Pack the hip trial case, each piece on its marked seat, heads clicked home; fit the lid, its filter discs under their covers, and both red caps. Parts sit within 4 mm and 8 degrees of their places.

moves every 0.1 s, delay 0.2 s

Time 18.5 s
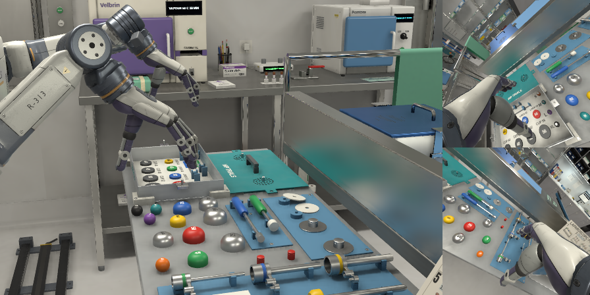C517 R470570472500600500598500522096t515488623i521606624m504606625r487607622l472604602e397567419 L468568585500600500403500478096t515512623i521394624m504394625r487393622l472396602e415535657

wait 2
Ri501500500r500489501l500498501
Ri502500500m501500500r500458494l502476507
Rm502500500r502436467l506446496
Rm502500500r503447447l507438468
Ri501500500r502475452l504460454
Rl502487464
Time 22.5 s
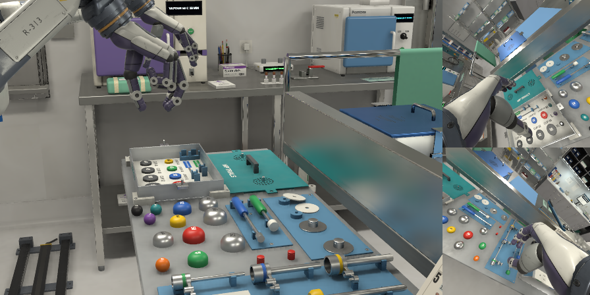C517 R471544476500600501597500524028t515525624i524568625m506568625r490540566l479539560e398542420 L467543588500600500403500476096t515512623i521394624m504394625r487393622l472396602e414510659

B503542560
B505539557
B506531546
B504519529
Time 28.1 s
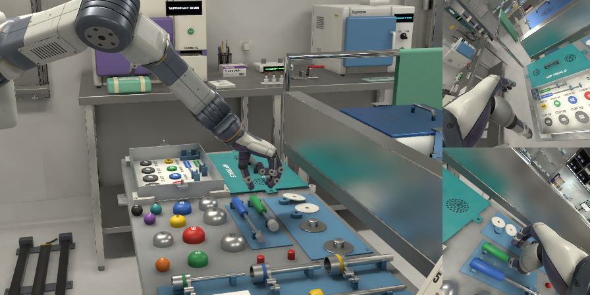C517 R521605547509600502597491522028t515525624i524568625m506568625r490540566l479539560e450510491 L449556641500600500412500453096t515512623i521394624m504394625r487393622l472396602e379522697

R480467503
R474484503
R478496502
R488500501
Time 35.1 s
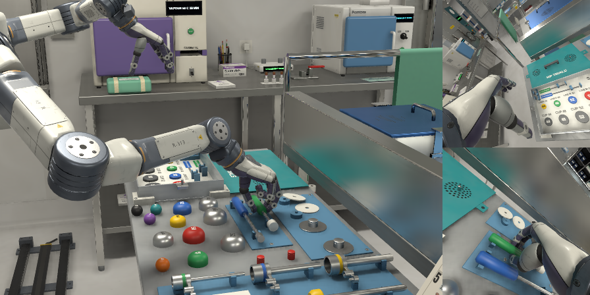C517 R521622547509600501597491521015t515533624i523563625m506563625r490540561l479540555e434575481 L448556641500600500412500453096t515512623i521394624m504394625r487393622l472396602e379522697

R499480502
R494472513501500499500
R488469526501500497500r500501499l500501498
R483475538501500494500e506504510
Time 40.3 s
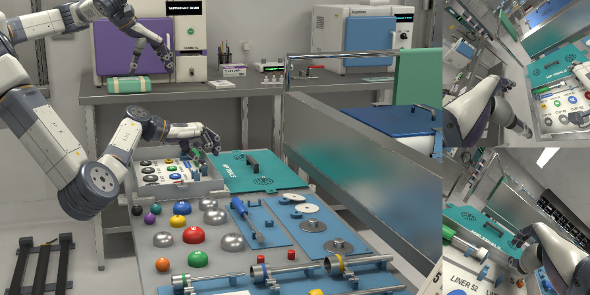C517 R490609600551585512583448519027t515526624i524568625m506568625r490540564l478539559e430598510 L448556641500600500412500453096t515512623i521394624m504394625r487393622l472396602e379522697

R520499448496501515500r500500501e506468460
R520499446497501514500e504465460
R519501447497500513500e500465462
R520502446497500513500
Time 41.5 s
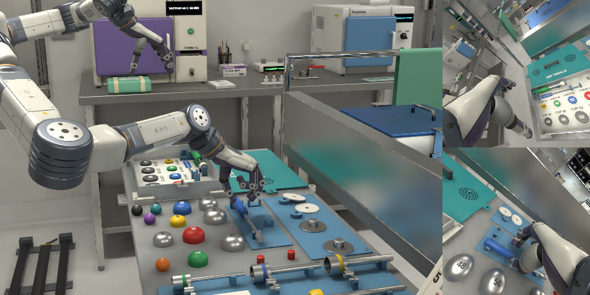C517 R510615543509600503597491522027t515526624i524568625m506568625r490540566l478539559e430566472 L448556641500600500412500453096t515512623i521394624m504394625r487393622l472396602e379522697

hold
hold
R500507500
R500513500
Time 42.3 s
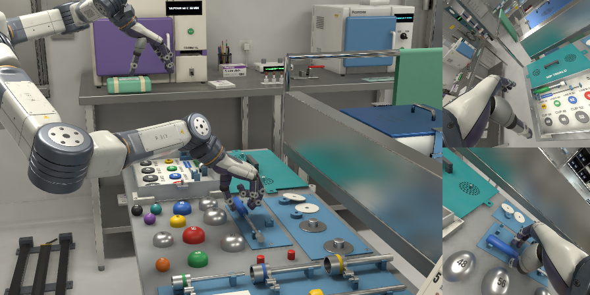C517 R511620543508600502597491522027t515526624i524568625m506568625r490540566l478539559e429568472 L448556641500600500412500453096t515512623i521394624m504394625r487393622l472396602e379522697

R500502500t500503500i500494500m500495500
Rt500503500i500499500m501500500
Rt501507498i499496498m500496498r500500499
Rt502517495i498492497m499493497r500500497l501500498
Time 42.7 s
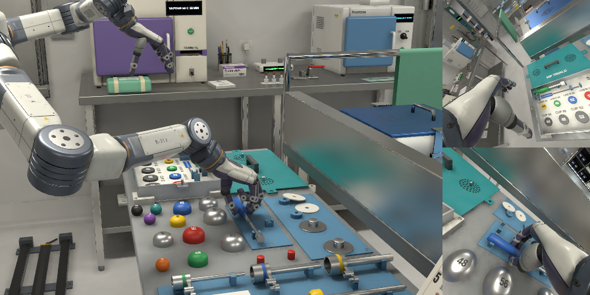C517 R511622543509600502597491522019t515529624i524563626m506563626r490540566l478539559e429569473 L448556641500600500412500453096t515512623i521394624m504394625r487393622l472396602e379522697

Rt503524491i498487496m499488495
Rr500500497l501501497
Ri498486496m500488495r500500497
Rl501500498
Rr500500497l500500498
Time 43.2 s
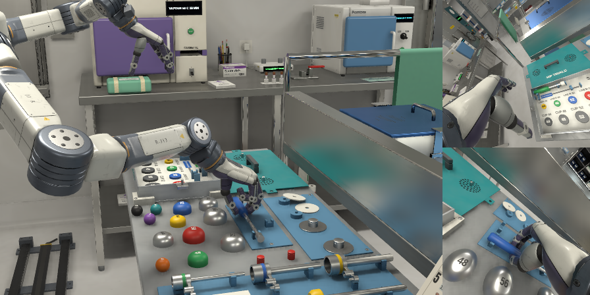C517 R510622543509600502597491522015t515532624i524562626m506562625r490540562l479540557e429569473 L448556641500600500412500453096t515512623i521394624m504394625r487393622l472396602e379522697

R500499500l500500498
R500496500
R500488500r500501497l500501498
R499479503
R493473517501500498500
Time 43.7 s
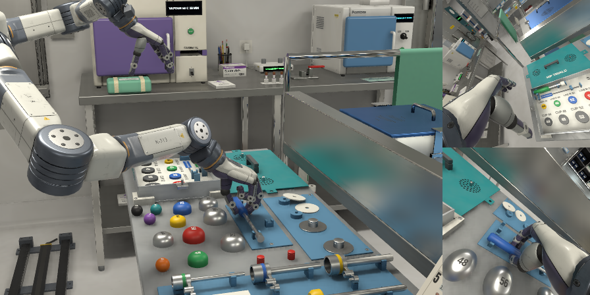C517 R510622543508600502597492522015t515532624i523562626m507562625r490540559l479540554e429569473 L448556641500600500412500453096t515512623i521394624m504394625r487393622l472396602e379522697

R486472534501500496500i499487495r500501499l500501498
R482480546501500494500e509517519
R479490551502500492500e509524525
R478496552502500491500r499501499e506530529
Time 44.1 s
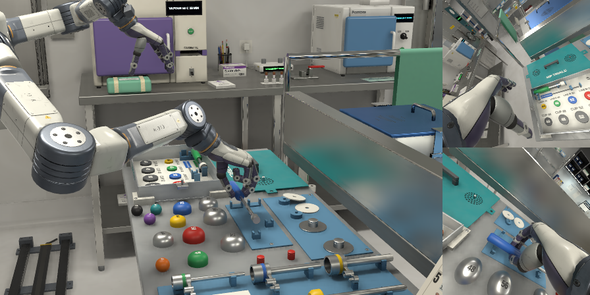C517 R508612550511599503597488522015t515532624i523562626m507562625r490541557l478541552e431569474 L448556641500600500412500453096t515512623i521394624m504394625r487393622l472396602e379522697

R478497552502500490500e504533534
R477498553502500489500e503532538
R477500554503500488500e501532540
R477500554503500488500e498531543
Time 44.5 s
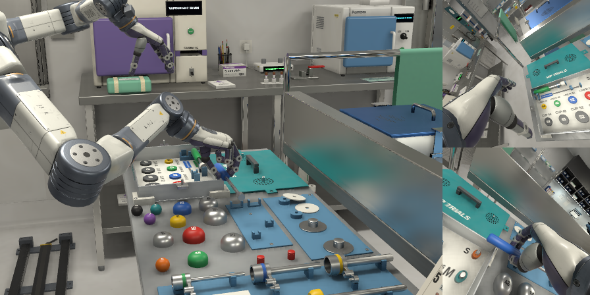C517 R499609572524597505595476522015t515531624i524561625m507562625r490542556l478542551e434581487 L449556641500600500412500453096t515512623i521394624m504394625r487393622l472396602e379522697

R477501553502500488500e496529545
R477501553502500488500e495525546
R477502553503500488500e494522547
R478502552503500489500e492519547
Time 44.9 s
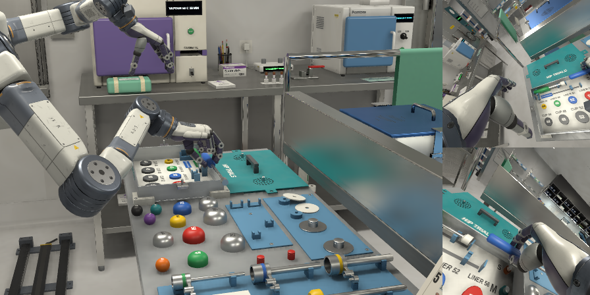C517 R490609594540591509589459520015t515531624i524561625m507562625r489542556l478542551e433593504 L449556641500600500412500453096t515512623i521394624m504394625r487393622l472396602e379522697

R478503552502500490500e491516547
R478504553502500490500e490512548
R479506551502500491500e489509546
R482510544502500494500e489506539
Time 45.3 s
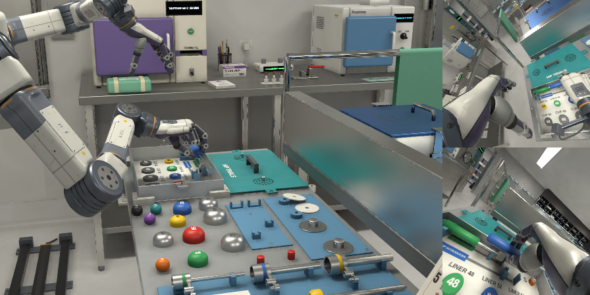C517 R482609614553584512582446518015t515531624i524561625m507562625r489542556l478542551e430602525 L448556641500600500412500453096t515512623i521394624m504394625r487393622l472396602e379522697

R486512533501499496500
R492511518
R497508506
hold
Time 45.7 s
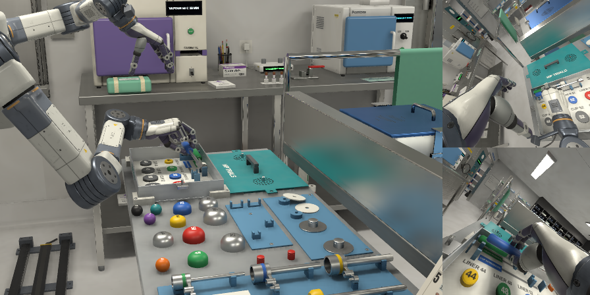C517 R474612634562578514576437517015t515531624i524561625m507562625r489542556l478542551e425605541 L448556641500600500412500453096t515512623i521394624m504394625r487393622l472396602e379522697

R499501500t504524491i498488496m498489495r500501500
hold
hold
R500500501500502500500
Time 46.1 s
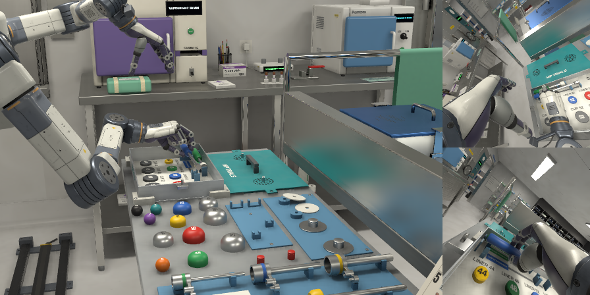C517 R472615637562577514575436517015t515531624i524561625m507562625r489543556l478542551e424605543 L448556641500600500412500453096t515512623i521394624m504394625r487393622l472396602e379522697

R500502501501503500500t503524491i497487495m500489496
R501504501t500509496m500496499
R501505500500501500500t498490506i500501502m501503505r500497510l501497509
R500506500t498491505m501502504
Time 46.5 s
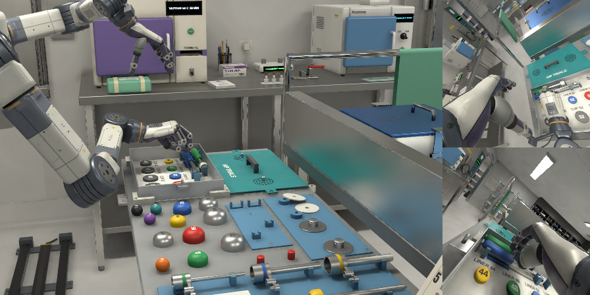C517 R472615638563577514575436516000t517547619i523554623m505552621r490543556l478542551e423605544 L448556641500600500412500453096t515512623i521394624m504394625r487393622l472396602e379522697

R500508500t499493504i501500501m501501503
R500508500t500501501i500496500m500497500
R500505500t500503501m500497500
Rt500499501i500496500m499500500
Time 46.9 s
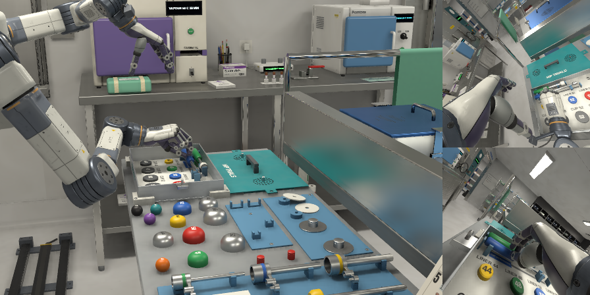C517 R472618638563577513575436514000t515539624i523556625m506554625r490540565l479539559e423606544 L448556641500600500412500453096t515512623i521394624m504394625r487393622l472396602e379522697

Rt501505498i499498499m500496498r500500499l500500499
R501501500500500500500r500500498l500501498
Rr500500497
Rl501501498
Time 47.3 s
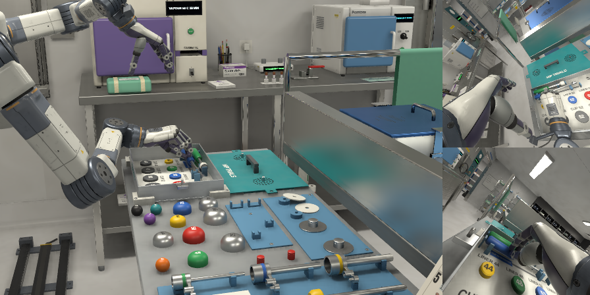C517 R472618638563576513575435514000t515541624i524552625m506554626r490540566l479539560e422606544 L448556641500600500412500453096t515512623i521394624m504394625r487393622l472396602e379522697

hold
hold
R497489500
R495477498
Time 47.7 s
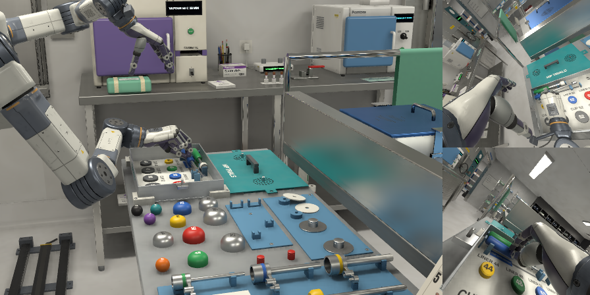C517 R472618638563576513575435514000t515542624i523552625m507553625r490540563l479540557e422606544 L448556641500600500412500453096t515512623i521394624m504394625r487393622l472396602e379522697

R499474492497500501500t501505498i500498499m499497499r500501499l500500499
R504480487494500502500t501506498
R505489490495499502500t501507498i500497499m499496499r500501498l500500499
Rt501508497m500496498l500500499
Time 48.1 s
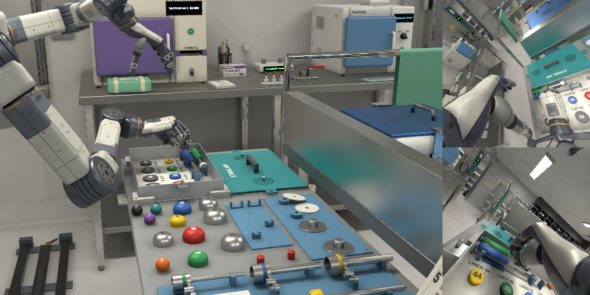C517 R471610635562577511576437516000t515543623i523552625m506551625r490541563l479540556e423606544 L448556641500600500412500453096t515512623i521394624m504394625r487393622l472396602e379522697

Rt501509497i499496499r500500498l500500499
Rt501510496i499495498m500495497l500500499
Rt500506498i499497499m500497498r500500498l500500498
Rt500500501i500505501m499496498
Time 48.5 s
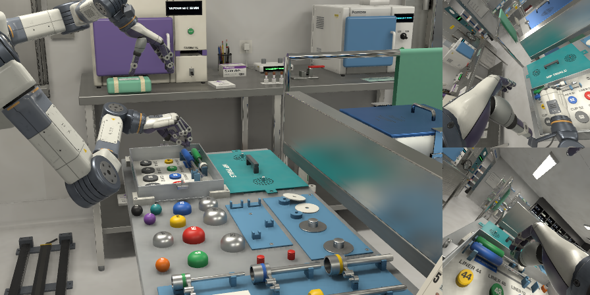C517 R472609633561578509576438519000t515544623i523552625m506551625r490541561l478540555e425605542 L448556641500600500412500453096t515512623i521394624m504394625r487393622l472396602e379522697

Rt499482504i501521504m498488484
R500500500t499468504i498536503m498487467r500500502l501500501
Rt497450499i492546498m500494456l501499503
Rt501463498i492532496m501502468r500499506l501499506
Rt501474495i495519495m502506483
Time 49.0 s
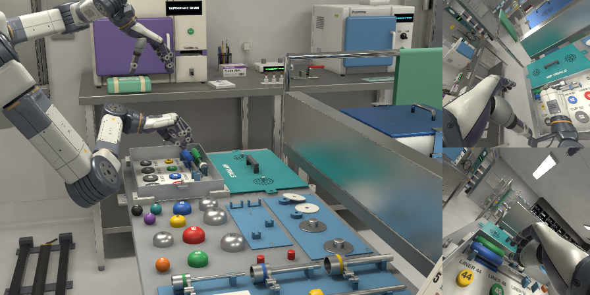C517 R472609633561578509576438519011t515529627i524571628m505539609r490541559l478540554e425605542 L448556641500600500412500453096t515512623i521394624m504394625r487393622l472396602e379522697

Rt501489497i497507498r500499504l500500503
Rm501502497r500500502
hold
R502500496498500501500t500515501i500482502m500500499
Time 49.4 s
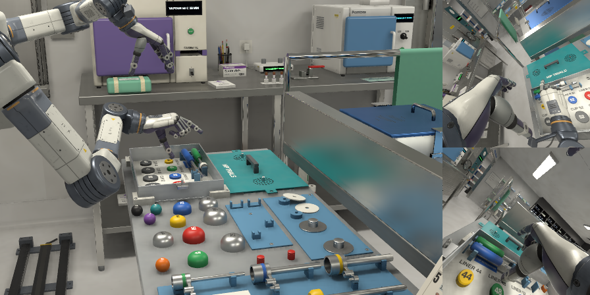C517 R472609633561578509576438519068t515490624i516604624m506543576r490540565l479539559e425605542 L448556641500600500412500453096t515512623i521394624m504394625r487393622l472396602e379522697

R506500489495500502500t500517502i500483502
R509499482490500503500t500515501i500485501e511494489
R511499479486499505500t500511500i500490500
R511499479484499506500t500511500i500489500
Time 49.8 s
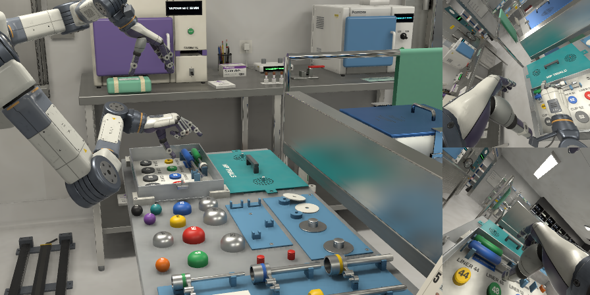C517 R473609631560580507577440521053t515500624i515592626m506544574r490540566l479539560e426604541 L448556641500600500412500453096t515512623i521394624m504394625r487393622l472396602e379522697

R511500480484499506500t500513500i500490500
R510499481484499506500t500511500i500489500
R510500482484499506500t500509500i500488500
R510501481483499506500t500509500i500488500
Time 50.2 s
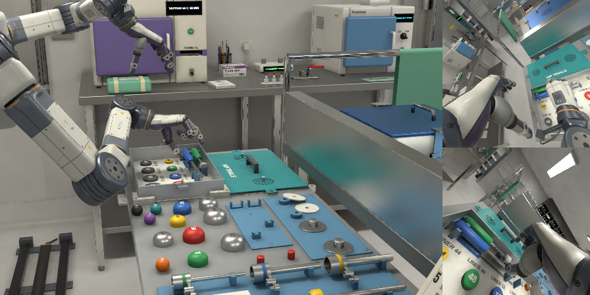C517 R478609622554583489581452534033t515513625i515579626m506543574r490540566l479539560e431601537 L448556641500600500412500453096t515512623i521394624m504394625r487393622l472396602e379522697

R511502480483499506500t500509500i500493500e513489494
R511504480485499506500t500502499i500495499
R511507480488499505500t501510498i501488497m500500498r500500498l500500498
R509509483491499503500t500502499i500496499m500501500r500500499l501500500
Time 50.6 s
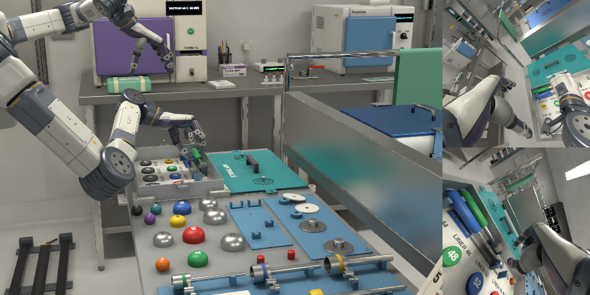C517 R482609613548583470583468545016t515524625i515567626m506543574r490540566l479539560e436597536 L448556641500600500412500453096t515512623i521394624m504394625r487393622l472396602e379522697

R504507491495499502500t501511497i501490497m500500499r500500498l500500499
R501505497498500501500t500499501i499506501m500500501r500500501l500500501
R500503500m500500501
hold
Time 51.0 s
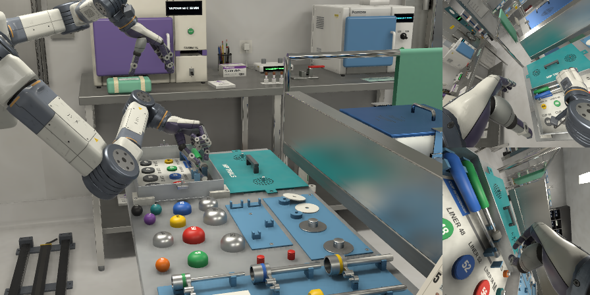C517 R485612606544580460584479550006t515531623i516559624m506544573r490540565l479539559e438595532 L448556641500600500412500453096t515512623i521394624m504394625r487393622l472396602e379522697

hold
Rt500499500
R500502500
R500508501
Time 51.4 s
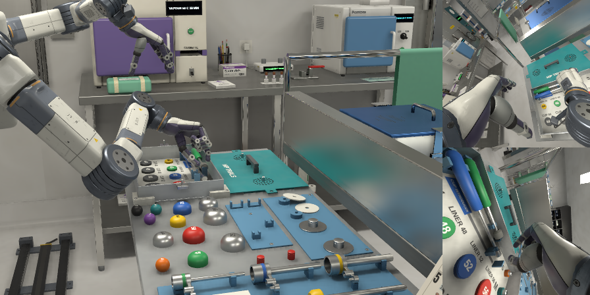C517 R485613606544580459584479550010t515529624i515564625m506544574r490540566l478539559e437596532 L448556641500600500412500453096t515512623i521394624m504394625r487393622l472396602e379522697

R500514501
R500516500
R501515500
R501515500
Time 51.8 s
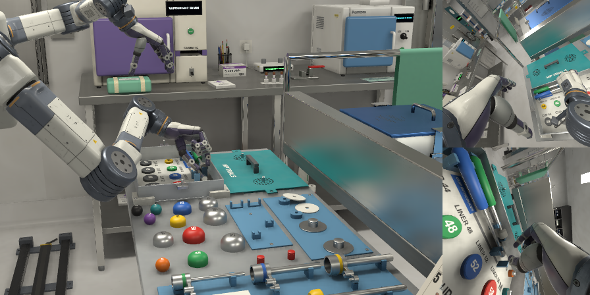C517 R485617606544580459584479550010t515529624i515564625m506544574r490540566l478539559e436596532 L448556641500600500412500453096t515512623i521394624m504394625r487393622l472396602e379522697

R500513500
R499510500
R500507500
R500504500
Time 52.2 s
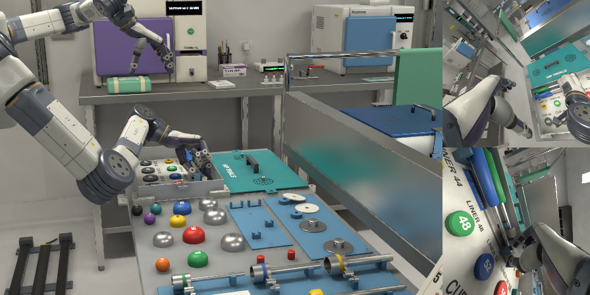C517 R485622606544580459584479550010t515529624i515564625m506544574r490540566l478539559e435598532 L448556641500600500412500453096t515512623i521394624m504394625r487393622l472396602e379522697

R500503500
Rt501504500i500497500
hold
hold
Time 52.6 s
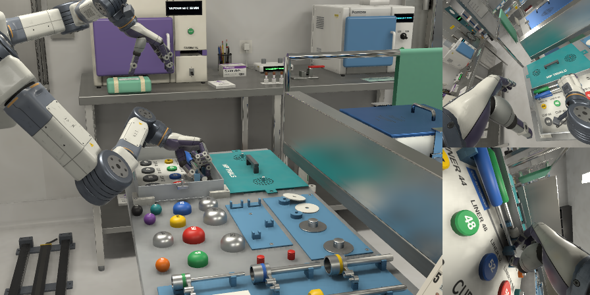C517 R485624607544580459584479550010t513529624i515564625m506544574r490540566l478539559e434599531 L448556641500600500412500453096t515512623i521394624m504394625r487393622l472396602e379522697

Rt502504500i501496500
hold
Rt502501500i500498500
Rt502506498i501493498m500500498r500500498l501500499
Rt503512496i502488495m500500497r500500497l501500497
Rt503513496i502487495m500500497
Rt503513496i502487496m500500497r500500497
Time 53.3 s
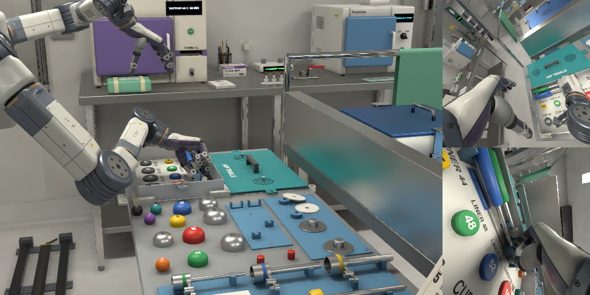C517 R485624607544580459584479550004t514533624i516561625m506544573r490540565l479539559e434599532 L448556641500600500412500453096t515512623i521394624m504394625r487393622l472396602e379522697

Rt502513496m500500497r500500497l501500497
Rm500500497
Rm500500497r500500497
Rm500500497r500501497l500500498
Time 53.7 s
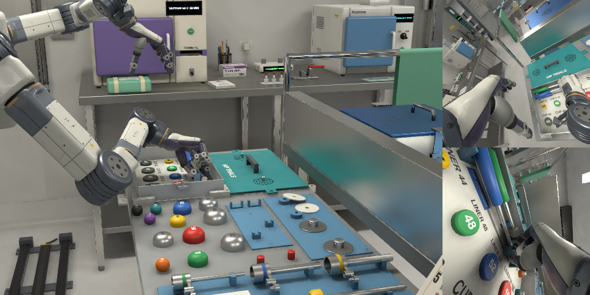C517 R485624606544580459584479550003t514534624i516560625m507544570r490540561l479539555e434599531 L448556641500600500412500453096t515512623i521394624m504394625r487393622l472396602e379522697

hold
Rm500500497r500501498l500501498
R500500499
R499498499m500500497r499501498
R498495498t502511497i502489496m500501498l500501499
R498492498t501506499i501494498m500501498e504496497
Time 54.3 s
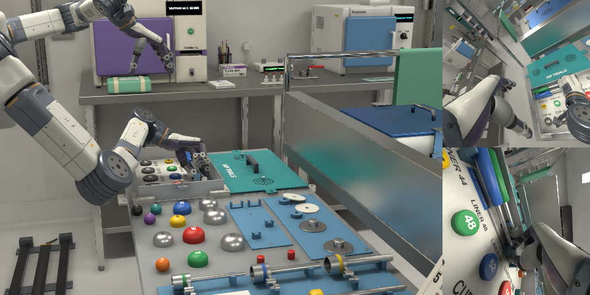C517 R485624606544580459584479550003t514534624i516560625m507544565r490541558l479540552e434599531 L448556641500600500412500453096t515512623i521394624m504394625r487393622l472396602e379522697

R499489499t500505499i500495498m500501500r500502500
R500488500m500500501
R499489500m500499502r500501501l500500501
R498491500
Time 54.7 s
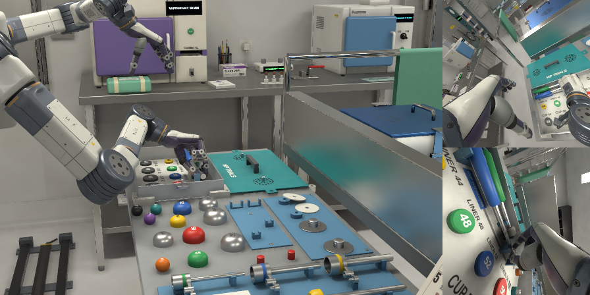C517 R484621606544580459584479550004t515533624i516560625m507545563r490542556l479541551e435597531 L448556641500600500412500453096t515512623i521394624m504394625r487393622l472396602e379522697

R496494499500502500500
R493496498500505500500t501504499
R491498499500507500500t501504499i500497499
R491500499500507500500t500500501i499502502m499499510r500498509l501498507
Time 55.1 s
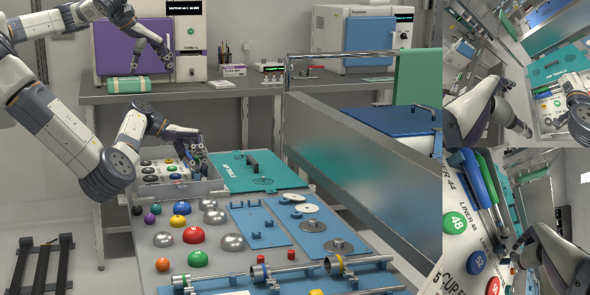C517 R484617605543580459585479549000t515538623i516556624m507544565r490543557l478541552e436597531 L448556641500600500412500453096t515512623i521394624m504394625r487393622l472396602e379522697

R495502499500505500500t500499502
R498502500t500499502i500501502r500498507
R500502500t500502501i500496501l500500502
Rt500504500
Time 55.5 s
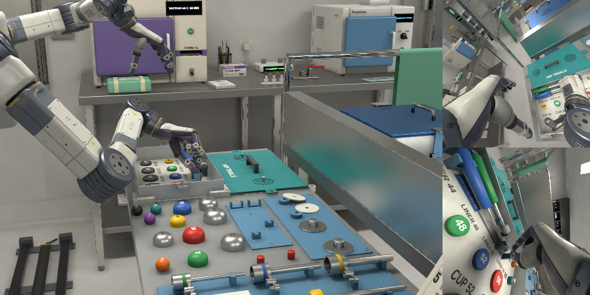C517 R480617605540580455589479541000t515539624i516557625m506543572r490541564l479539557e434598534 L448556641500600500412500453096t515512623i521394624m504394625r487393622l472396602e379522697

Rt500503500i501495500
Rt500507498i501492497m500500499r500500499
Rt501513496i502487495m500500497r500500497l501501498
R499493504502500500500t501508498i501493498
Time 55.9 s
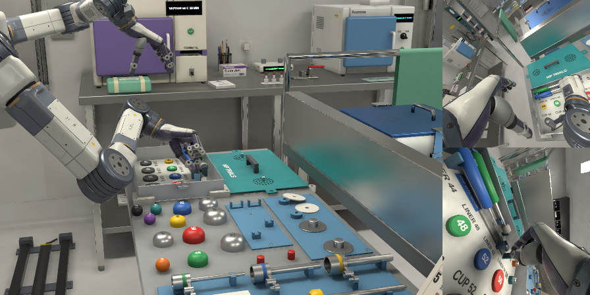C517 R480617605539580455589479541000t515541625i516554626m506543574r490540566l479539559e434598535 L448556641500600500412500453096t515512623i521394624m504394625r487393622l472396602e379522697

R498485510505499501500t501505498i501495498m501500497r500500497l501500497
R496485516509498502500i501495498m501500497r500500497l500500498
R495490519513497503500t501504498i501496498m500500497
R495495520515497504500t500503499i500500499m500500499r500500499
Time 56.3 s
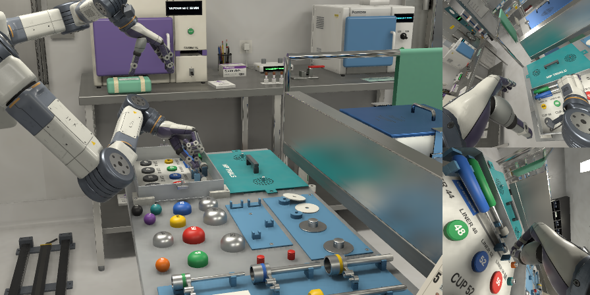C517 R480614607539582458589478540000t515542625i516553626m506543571r490540563l479540557e434598536 L448556641500600500412500453096t515512623i521394624m504394625r487393622l472396602e379522697

R495497518516497504500t500498499i499506500m500500502r500500502l500500502
R496498517516497503500t500493499i499511500m500500505
R496499517516497503500t500492499i499511500
R496501518516497504500i499508500r500500502l500500502
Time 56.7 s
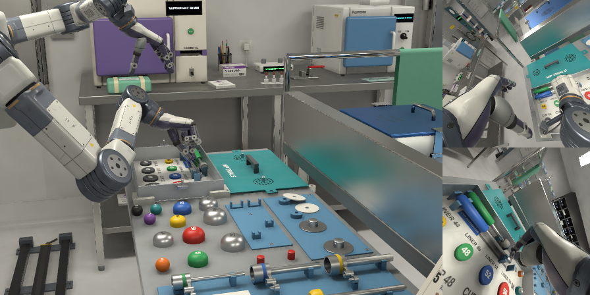C517 R478612616536591477588475539000t515539625i517552626m506543570r490540562l479540556e432600538 L448556641500600500412500453096t515512623i521394624m504394625r487393622l472396602e379522697

R495502519516497504500t500497500r500500502e494505497
R495505518514497503500r500500502
R496508517511498502500
R497509513507499502500
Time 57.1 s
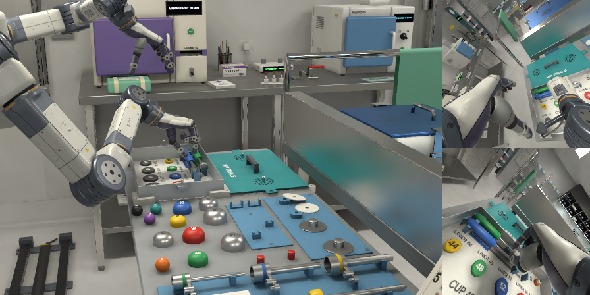C517 R475612624531595501588471537006t514532624i516562625m506543574r490540565l478539559e429602537 L448556641500600500412500453096t515512623i521394624m504394625r487393622l472396602e379522697

R499507506
R500504501
hold
hold
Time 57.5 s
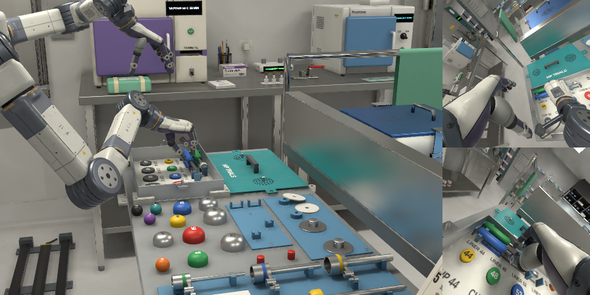C517 R474615630528595511588470535006t515532624i515562625m506543574r490540566l478539559e427604537 L448556641500600500412500453096t515512623i521394624m504394625r487393622l472396602e379522697

Rt500501500
hold
R502503500
R503507500501500499500
R504509500
